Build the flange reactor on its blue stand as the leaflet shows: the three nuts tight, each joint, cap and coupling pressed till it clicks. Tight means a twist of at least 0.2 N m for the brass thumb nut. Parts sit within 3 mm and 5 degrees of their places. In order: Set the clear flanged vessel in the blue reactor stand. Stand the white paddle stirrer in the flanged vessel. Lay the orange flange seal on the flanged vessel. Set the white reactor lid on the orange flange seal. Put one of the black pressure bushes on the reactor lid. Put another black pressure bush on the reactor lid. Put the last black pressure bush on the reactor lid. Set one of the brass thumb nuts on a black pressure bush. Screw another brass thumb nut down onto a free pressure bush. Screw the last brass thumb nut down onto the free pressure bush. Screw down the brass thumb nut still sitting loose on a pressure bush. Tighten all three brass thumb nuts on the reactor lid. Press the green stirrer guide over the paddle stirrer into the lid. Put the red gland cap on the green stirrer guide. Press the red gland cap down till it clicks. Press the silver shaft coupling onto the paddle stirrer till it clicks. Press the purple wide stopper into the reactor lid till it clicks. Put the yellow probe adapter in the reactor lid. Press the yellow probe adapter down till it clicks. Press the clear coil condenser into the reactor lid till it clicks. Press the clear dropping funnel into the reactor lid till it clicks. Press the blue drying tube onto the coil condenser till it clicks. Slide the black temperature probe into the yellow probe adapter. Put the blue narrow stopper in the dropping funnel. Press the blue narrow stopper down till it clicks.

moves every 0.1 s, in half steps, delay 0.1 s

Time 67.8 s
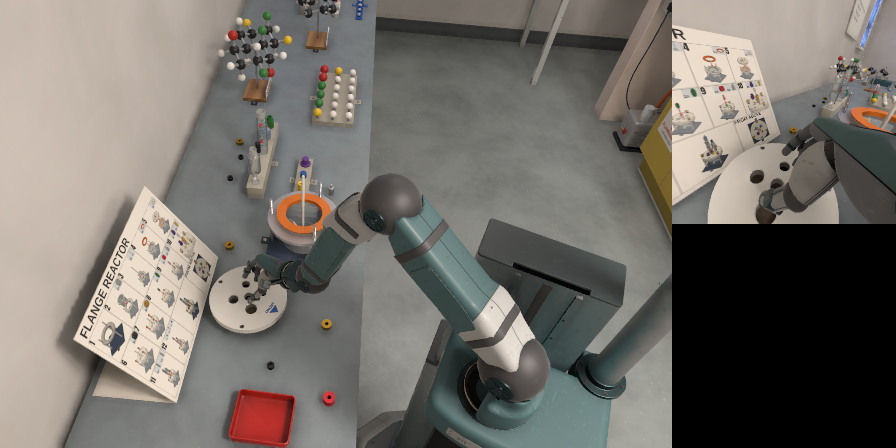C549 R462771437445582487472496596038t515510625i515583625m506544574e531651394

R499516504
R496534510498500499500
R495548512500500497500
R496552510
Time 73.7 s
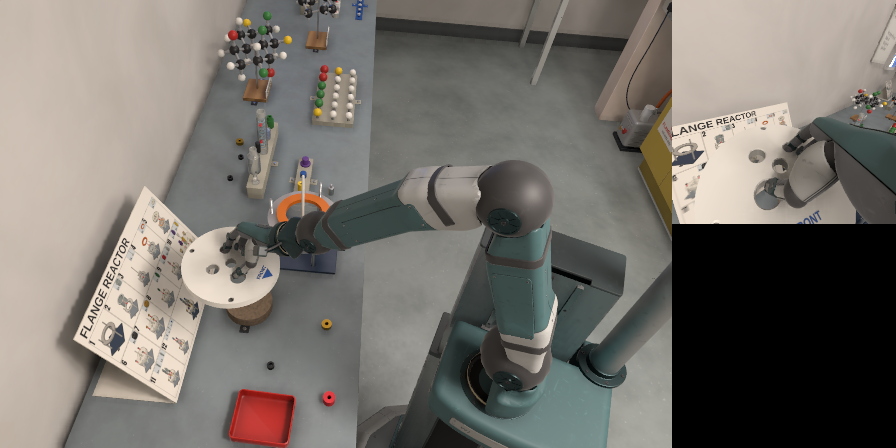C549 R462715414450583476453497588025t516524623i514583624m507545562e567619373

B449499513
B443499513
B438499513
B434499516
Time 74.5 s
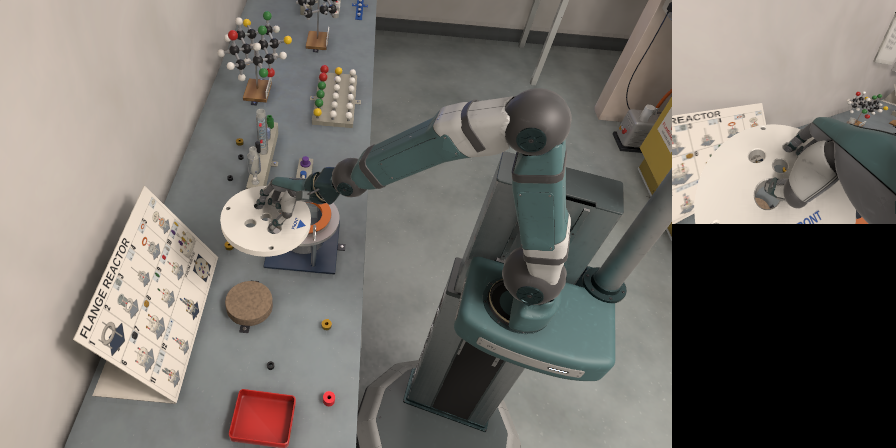C549 R478715449452583472445497584025t516524623i514583624m507545562e586619420

B426499518
B427499518
B430499517
B434499516
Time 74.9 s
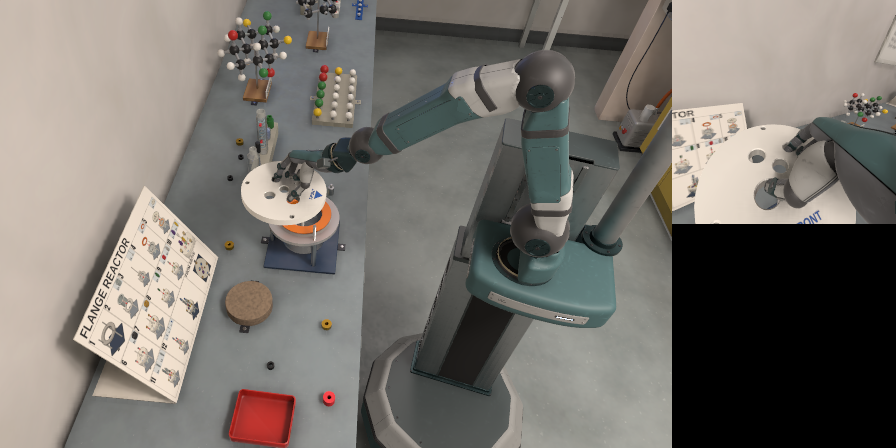C549 R486715471454583469441497581025t516524623i514583624m507545562e596619447

B439499515
B444499514
B450499512
B456499510
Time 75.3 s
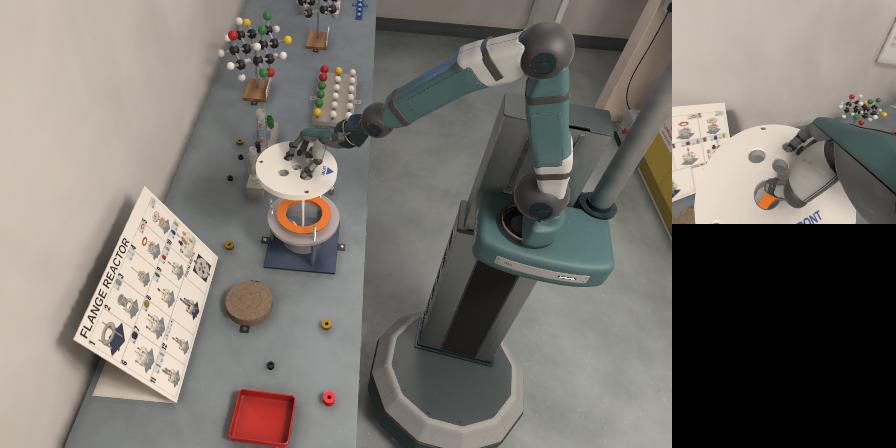C549 R491715489455583467438497578025t516525623i514583624m507545562e602619469

B464499508
B472500506
B481500504
B489500502
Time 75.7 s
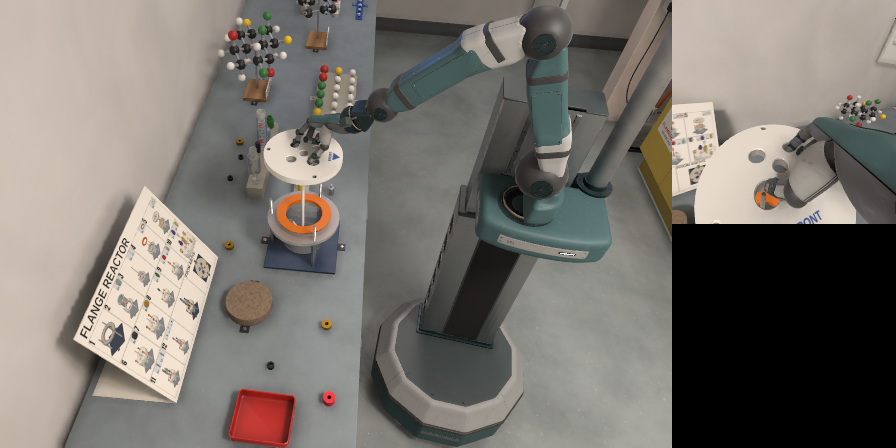C549 R494715500456583466436497577025t516525623i514583624m507545562e605619480

hold
hold
hold
hold
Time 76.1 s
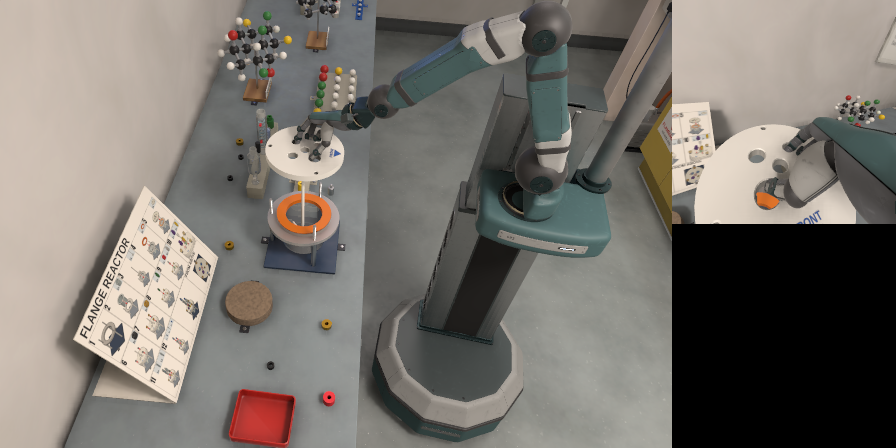C549 R495715501456583466436497577025t516525623i514583624m507545562e605619481

hold
B503500500
B511500500
B519500500
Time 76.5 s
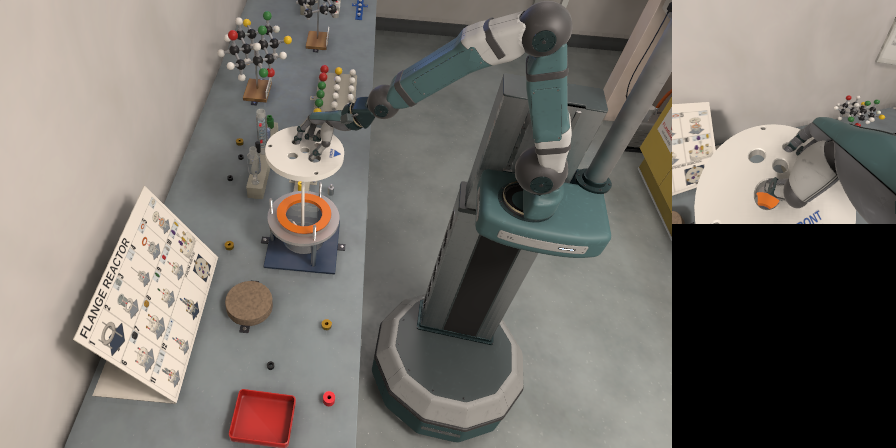C549 R495715500456583466436497577025t516525623i514583624m507545562e605619480

B518500500
hold
hold
hold
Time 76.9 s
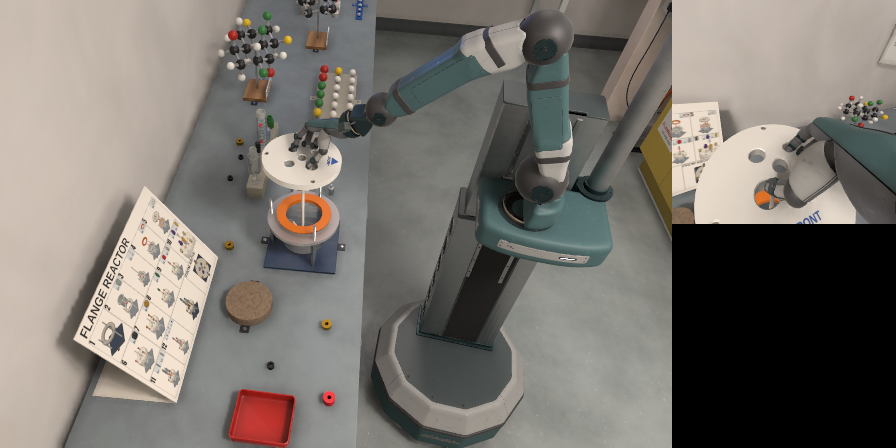C549 R493715494456583466436497577025t516525624i514583624m507545562e604619475

hold
hold
hold
hold
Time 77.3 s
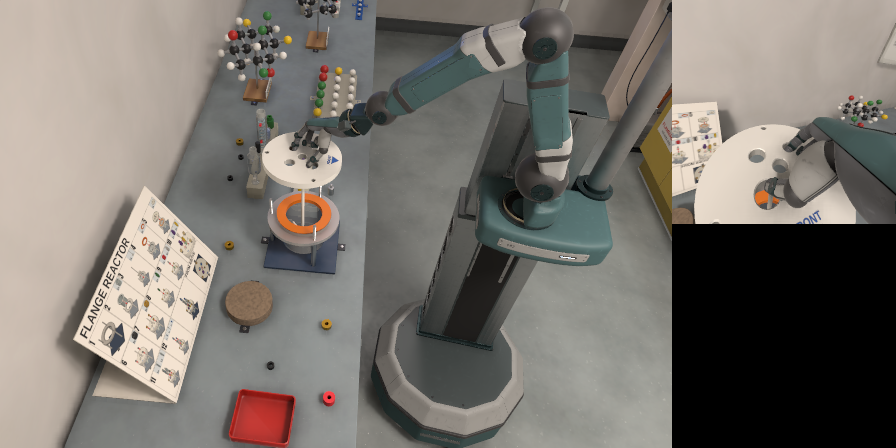C549 R493715495456583466436497577025t516525623i514583624m507545562e604619475

R508510491499498498500
R513526481
R513542483499498498500
R508550491
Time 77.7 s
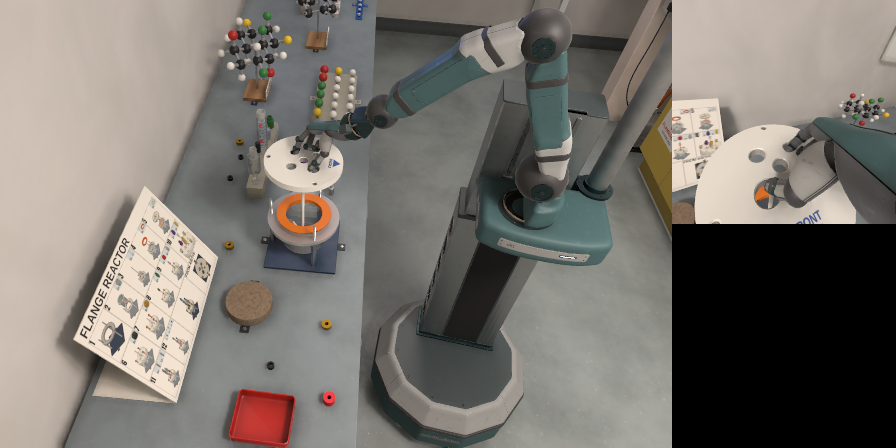C549 R495719492457583465435498576024t516525623i514584624m507545562e602620475

R506560498
R503566500
R503570500
R503568500
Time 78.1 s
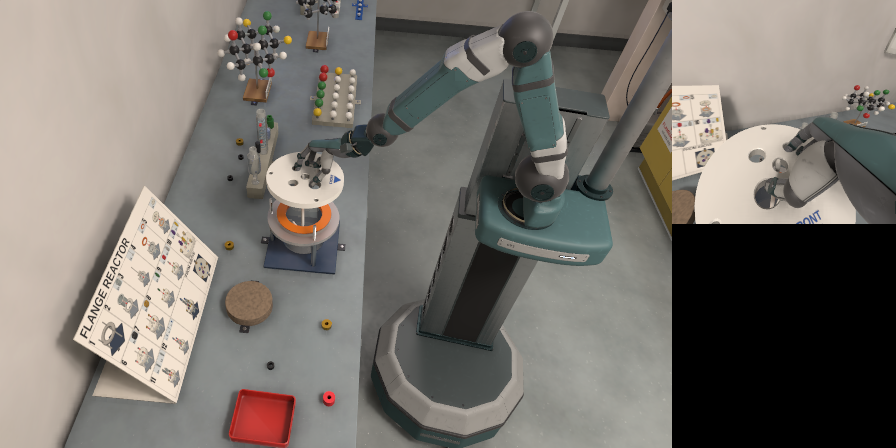C549 R495733492457583465435499576024t516525623i514584624m507545562e592624478

R503558500
R503546500
R504530502
R504520502
